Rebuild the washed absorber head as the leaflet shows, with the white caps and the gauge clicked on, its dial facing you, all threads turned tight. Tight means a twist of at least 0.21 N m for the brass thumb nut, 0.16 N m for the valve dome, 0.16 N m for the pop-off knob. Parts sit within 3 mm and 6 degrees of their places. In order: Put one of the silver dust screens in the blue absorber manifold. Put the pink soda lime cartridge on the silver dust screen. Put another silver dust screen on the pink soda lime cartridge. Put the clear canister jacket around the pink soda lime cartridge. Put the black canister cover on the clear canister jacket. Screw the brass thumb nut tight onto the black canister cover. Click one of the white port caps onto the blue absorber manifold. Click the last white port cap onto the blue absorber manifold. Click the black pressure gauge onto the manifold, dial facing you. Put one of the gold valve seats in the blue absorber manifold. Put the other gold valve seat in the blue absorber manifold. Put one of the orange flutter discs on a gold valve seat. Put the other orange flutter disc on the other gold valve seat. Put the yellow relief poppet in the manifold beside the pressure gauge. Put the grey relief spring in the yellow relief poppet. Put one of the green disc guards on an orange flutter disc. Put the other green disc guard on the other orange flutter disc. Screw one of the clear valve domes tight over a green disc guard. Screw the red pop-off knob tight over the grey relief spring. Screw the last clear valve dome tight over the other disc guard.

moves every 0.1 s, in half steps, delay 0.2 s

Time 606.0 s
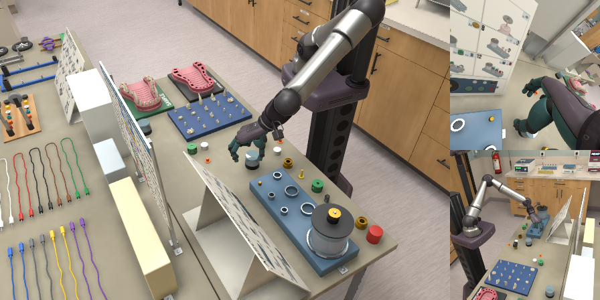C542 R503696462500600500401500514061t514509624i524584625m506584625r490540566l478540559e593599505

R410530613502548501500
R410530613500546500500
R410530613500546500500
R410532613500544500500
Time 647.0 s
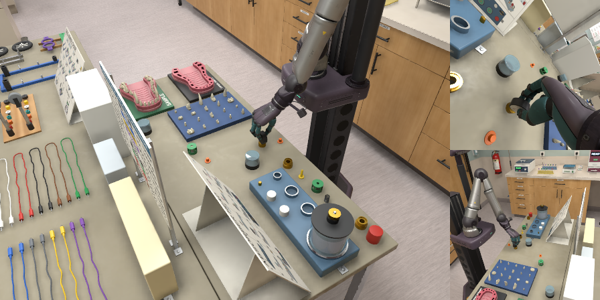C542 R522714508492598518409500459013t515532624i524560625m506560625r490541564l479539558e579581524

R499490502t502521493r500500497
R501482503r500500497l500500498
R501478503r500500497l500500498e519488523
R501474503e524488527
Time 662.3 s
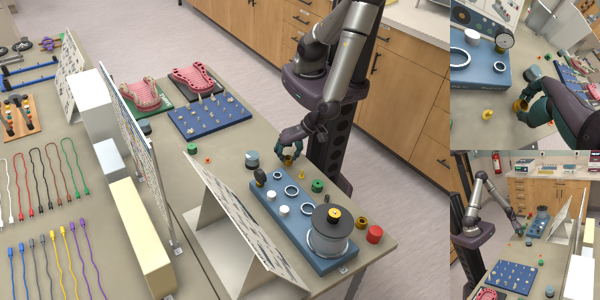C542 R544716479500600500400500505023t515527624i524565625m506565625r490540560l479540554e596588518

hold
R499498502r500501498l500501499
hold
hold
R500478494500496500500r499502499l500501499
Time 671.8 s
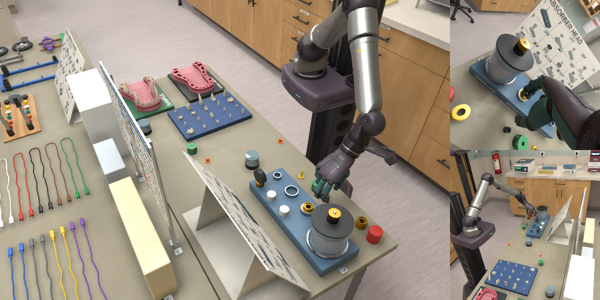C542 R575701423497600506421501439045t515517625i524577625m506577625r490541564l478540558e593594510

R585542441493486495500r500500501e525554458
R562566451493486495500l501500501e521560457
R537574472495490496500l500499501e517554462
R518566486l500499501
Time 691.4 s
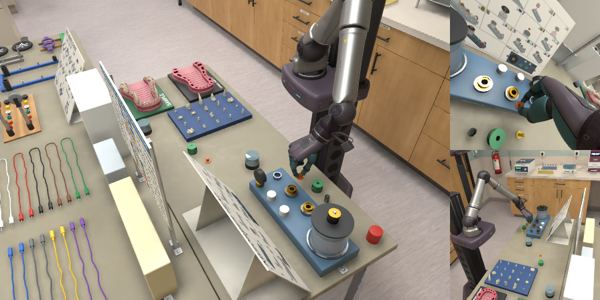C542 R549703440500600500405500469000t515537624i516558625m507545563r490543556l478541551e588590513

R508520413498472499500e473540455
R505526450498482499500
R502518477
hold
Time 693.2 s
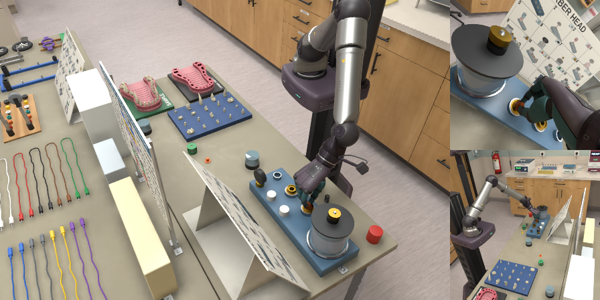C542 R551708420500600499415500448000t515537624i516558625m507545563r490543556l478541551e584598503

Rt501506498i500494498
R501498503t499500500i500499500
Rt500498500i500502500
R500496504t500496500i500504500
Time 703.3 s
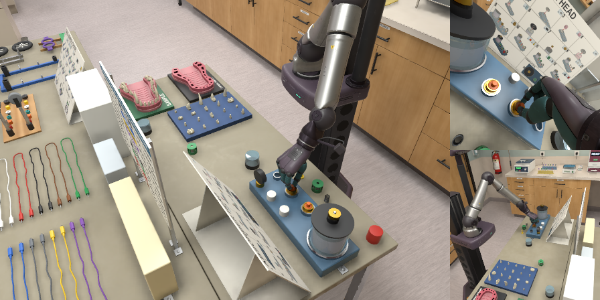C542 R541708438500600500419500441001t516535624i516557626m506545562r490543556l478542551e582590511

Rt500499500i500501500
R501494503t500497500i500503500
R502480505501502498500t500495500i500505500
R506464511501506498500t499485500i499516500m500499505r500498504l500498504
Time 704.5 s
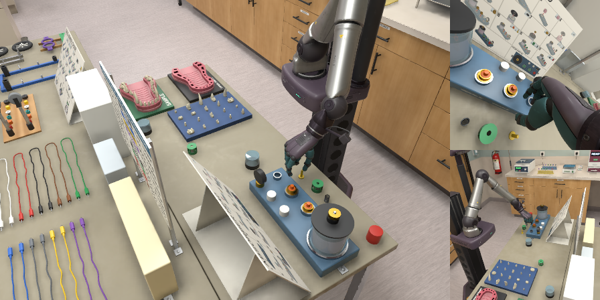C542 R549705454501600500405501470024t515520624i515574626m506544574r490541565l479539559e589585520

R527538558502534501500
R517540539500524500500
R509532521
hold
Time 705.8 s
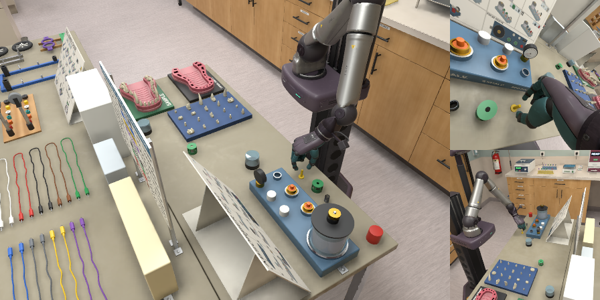C542 R554717465500600501400500492014t515526624i515566626m506544574r490541566l479539559e597591515

Rt500504500i501493500
Rt500504500i501493500
Rt500504500i501493500
Rt500505500i501493499
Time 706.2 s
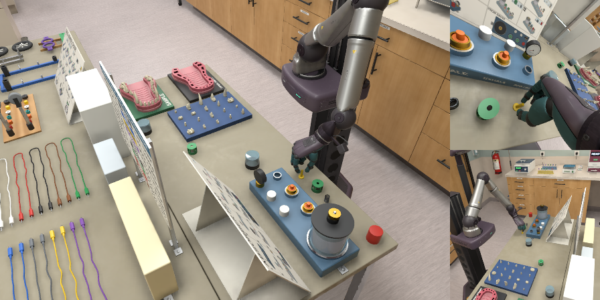C542 R554719465500600501400500492005t515530624i516558626m506544574r490541566l479539559e598592513

Rt500505500
Rt500501499
Rt500505498i501493498r500500499
Rt501509497i502489496m500500497r500500497l500500497
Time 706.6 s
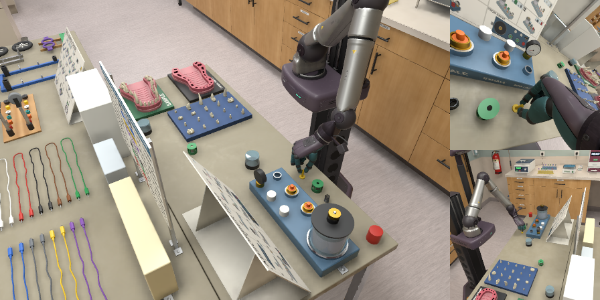C542 R554719465500600501400500492000t515533624i517553626m506544574r490541566l479539559e598592513

R499496502t501512496i502487495l501500497
R499490502m500500497r500500497
R499484502i501489496m500500497r500500497l501501498
R499478502m500500497l501500498
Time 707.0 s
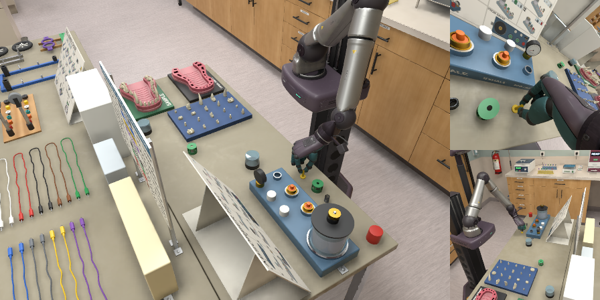C542 R554719465500600501400501492000t515534624i517551625m506544571r490541562l479539556e598592514

R499474502m500500497r500500497l500500498
R501474503t502511497m500500497l500500498
R501480503m500500497r499500497l500500498
hold
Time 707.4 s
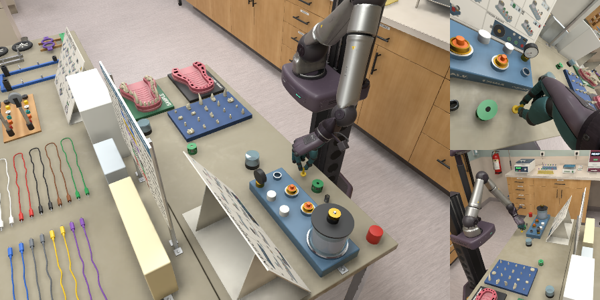C542 R554715465500600501400500492000t515534624i517552626m506544567r491541559l479540554e597590516

Rm500500497r500501498l500501498
R499498502
hold
Rm500501499r499501499l500501499
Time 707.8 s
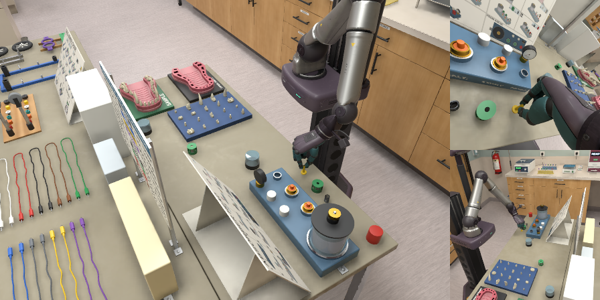C542 R554714465500600501400501492000t515534624i517552626m506544563r490541557l479541551e596589517

hold
R499496502
R499480502
R496462500500502500500
R477448493499508502500
R453442484498516506500
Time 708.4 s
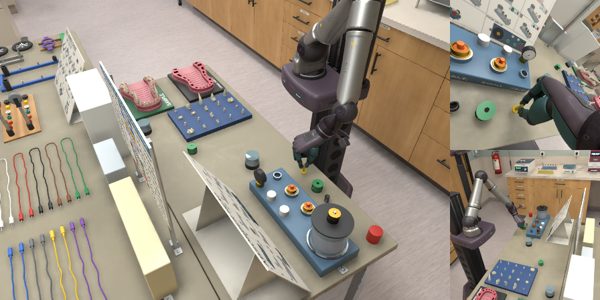C542 R554711465500600501400500492000t515534624i517552626m506545562r490542556l478542551e595587519

R427450473499526508500
R410460467499530508500
R404474466499530508500
R407486468497528507500
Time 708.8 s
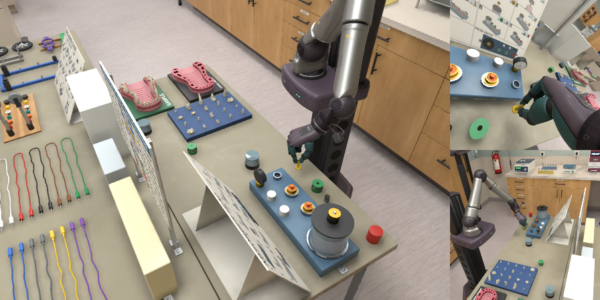C542 R543703461497600500400497506000t515534624i517552626m506545562r490542556l478542551e591586519

R430504477497522507500
R454518486498514506500
R477520493499508504500
hold
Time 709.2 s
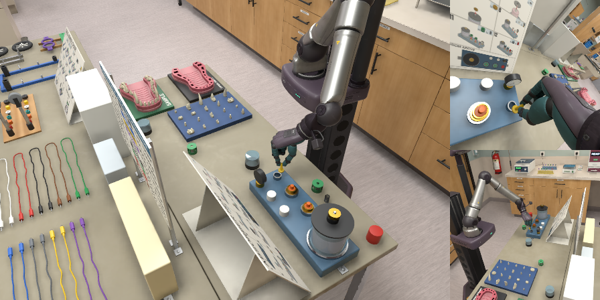C542 R532703457493600500402493517000t515534624i517552626m506545562r490542556l478542551e588590512

hold
Rt503511497r500501500
hold
R501498503
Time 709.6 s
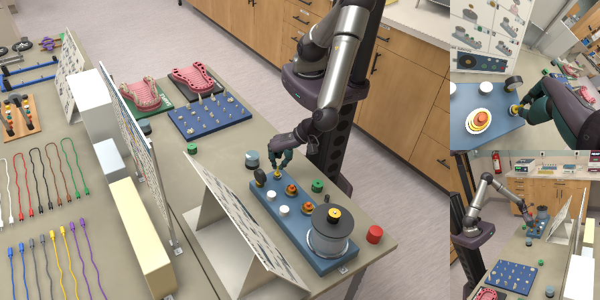C542 R531705456493600500402493519000t515534624i517552626m506545562r490542556l478542551e588592510

hold
R501500503
R501502503
R501506503
R499508502
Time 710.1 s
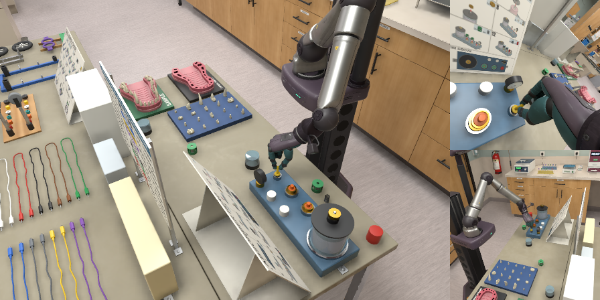C542 R531705456493600499402493518000t516534624i517552626m506545562r490543556l478542551e588592510

R499508502
R499508502
R501508503
hold
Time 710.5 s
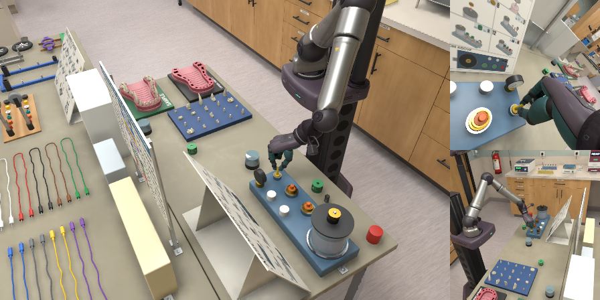C542 R531706456493600499402493519000t516534624i517552626m506545562r490543556l478542551e588593510

hold
R499506502
hold
hold
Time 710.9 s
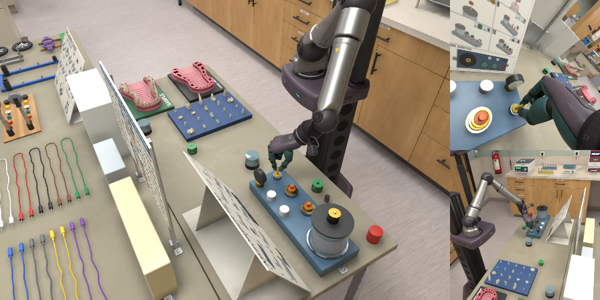C542 R531707456492600499402493519000t515534624i517552626m506545562r490543556l478542551e588593509

R499500502
R499494502
R499490502
R499488502
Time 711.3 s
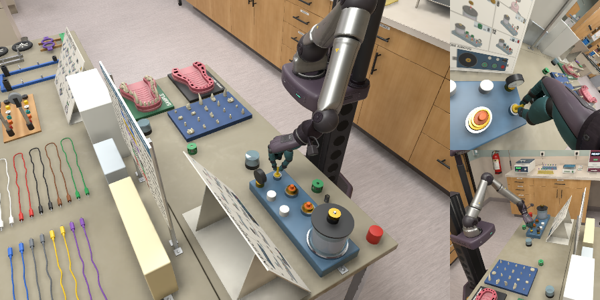C542 R531706456493600499402493519000t515534624i517552626m506545562r490543556l478542551e588593510

R499488502
hold
hold
hold
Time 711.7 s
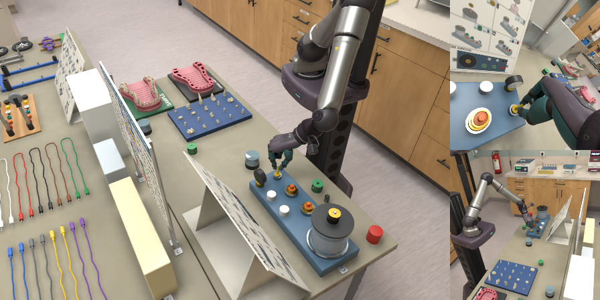C542 R531705456493600500402493518000t516534624i517552626m506545562r490543556l478542551e588592510

hold
R501500503
R500502504
R500504504
R500506504
R501508503
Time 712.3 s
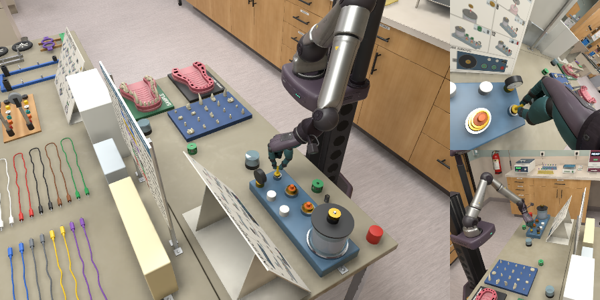C542 R531705456493600499402493518000t516534624i517552626m506545562r490543556l478542551e588592510

R499508502
hold
R497502503
R497502501
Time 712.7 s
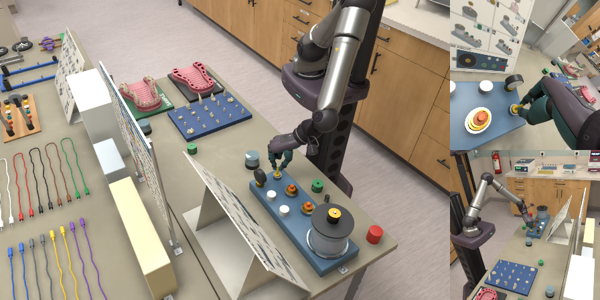C542 R531706456493600499402493518000t516534624i517552626m506545562r490543556l478542551e588593510

hold
R500502500
R502502501
R504502501
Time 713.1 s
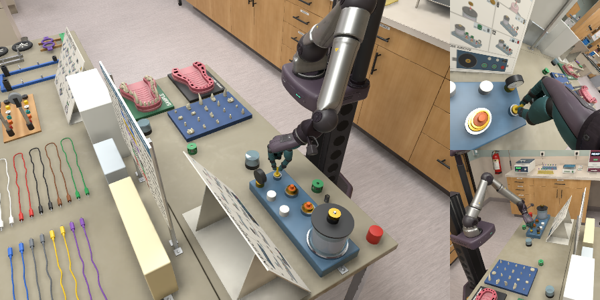C542 R530706456493600499402493518000t516534624i517551626m506545562r490543556l478542551e588593510

R505502504
hold
R502500507
R500500506
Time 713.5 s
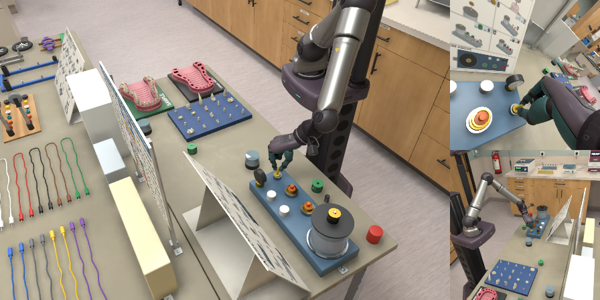C542 R531706456493600499402493518000t516534624i517551626m506545562r490543556l478542551e588593510

R498500506
R497502503
R495502502
R497502501
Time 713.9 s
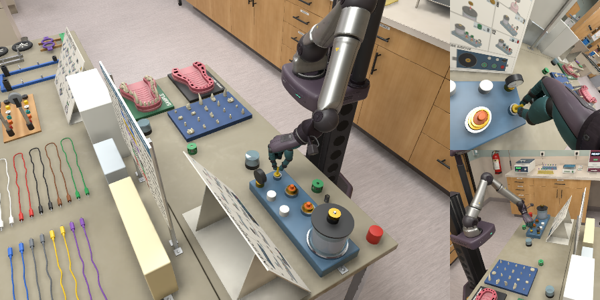C542 R531706457492600499402493518000t516534624i517551626m506545562r490543556l478542551e588593510

R501502503
R502504501
R501508503
hold
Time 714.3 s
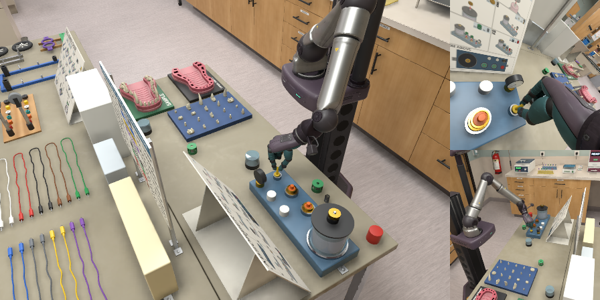C542 R531706456493600499402493518000t516534624i517551626m506545562r490543556l478542551e588593510

hold
hold
R499500504
R499496504
R499492504
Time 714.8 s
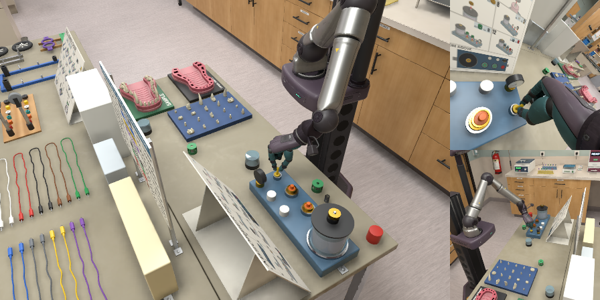C542 R531707456492600499402493518000t516534624i517551626m506545562r490543556l478542551e588593510

R501488503
hold
Rt501512496
hold
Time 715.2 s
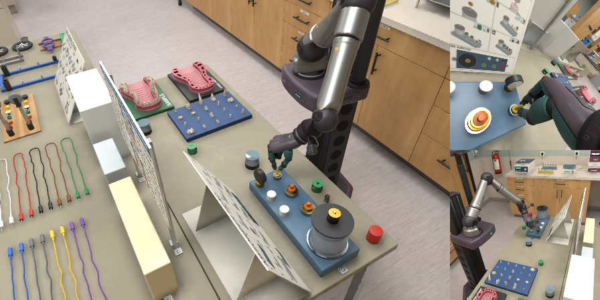C542 R531705456493600499402493518000t516534624i517551626m506545562r490543556l478542551e588592510

R499498502
hold
hold
hold
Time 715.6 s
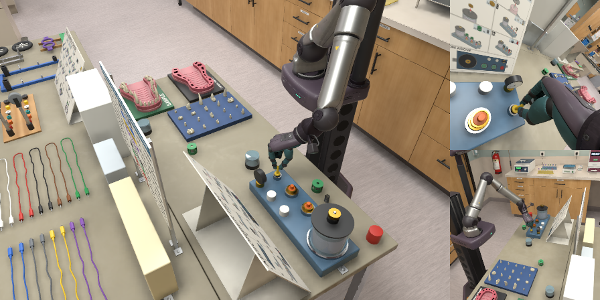C542 R531705456493600499402493518000t515534624i517552626m506545562r490543556l478542551e588592511

R501502503
R501504503
R501506503
R502508501
R499508502
hold
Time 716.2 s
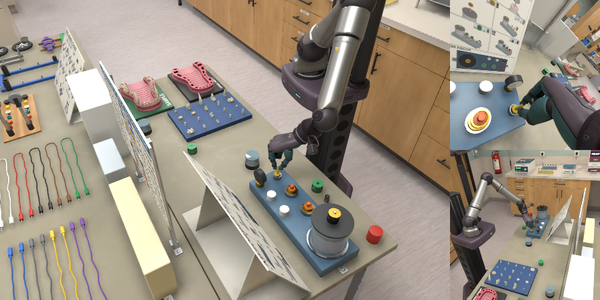C542 R531706456493600499402493519000t515534624i517552626m506545562r490543556l478542551e588592510

R497502503
R497500501
R498498499
R501498498
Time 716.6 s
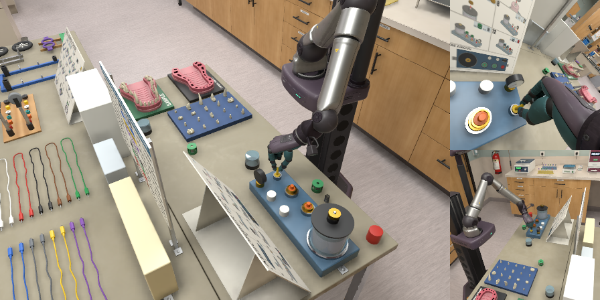C542 R530707456493600500402493519000t515534624i517552626m506545562r490543556l478542551e588593509

R504498500
R506498502
hold
R504498506
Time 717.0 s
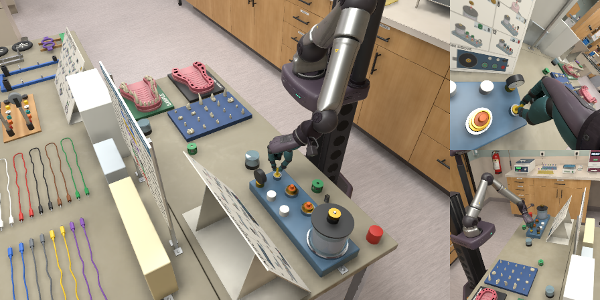C542 R531707456493600500402493518000t515534624i517552626m506545562r490543556l478542551e588593509

R502498507
R500500506
R496500505
R495500502
